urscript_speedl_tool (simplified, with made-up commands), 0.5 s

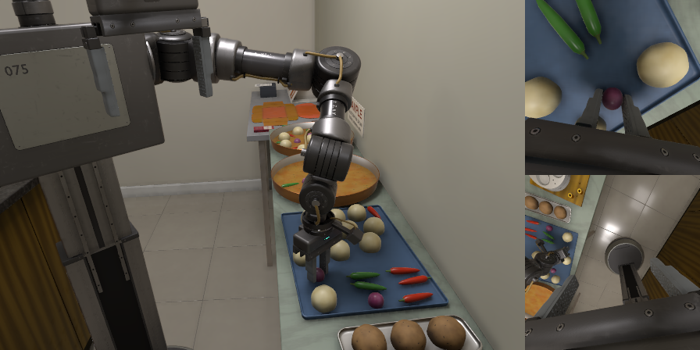R -130 91 436, 0 100 0, -81 0 -59, 110. L 92 558 638, 0 100 0, -77 0 -64, 30. Base. Camera 578, -3 43 90, 100 6 0

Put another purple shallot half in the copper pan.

right: speedl(in_tool([0.000, 0.000, 0.000, 0.00, 0.00, 0.00]), a=5)
right: rq_move(0)
left: speedl(in_tool([-0.029, -0.031, -0.080, 0.00, 0.00, 0.00]), a=5)
left: rq_move(190)
set_base([0.000, 0.000, 0.000])
